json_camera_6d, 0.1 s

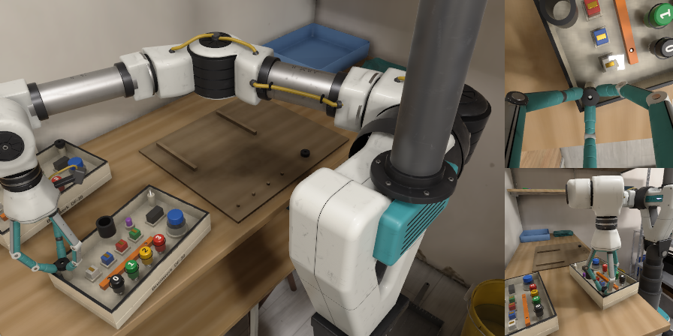R -354 175 792, 0 77 64, 16 63 -76, 17, tips 0 -14 199, 16 7 200, -10 8 199. Base. Camera 711, 0 -77 -64
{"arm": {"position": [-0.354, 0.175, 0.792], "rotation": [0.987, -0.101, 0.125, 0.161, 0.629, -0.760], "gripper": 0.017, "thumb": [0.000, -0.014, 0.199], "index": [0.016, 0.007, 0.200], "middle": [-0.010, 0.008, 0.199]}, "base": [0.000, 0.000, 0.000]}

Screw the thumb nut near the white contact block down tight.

{"arm": {"position": [-0.353, 0.175, 0.792], "rotation": [0.996, -0.053, 0.066, 0.085, 0.634, -0.769], "gripper": 0.002, "thumb": [0.000, 0.003, 0.193], "index": [-0.011, -0.005, 0.189], "middle": [0.009, -0.005, 0.190]}, "base": [0.000, 0.000, 0.000]}
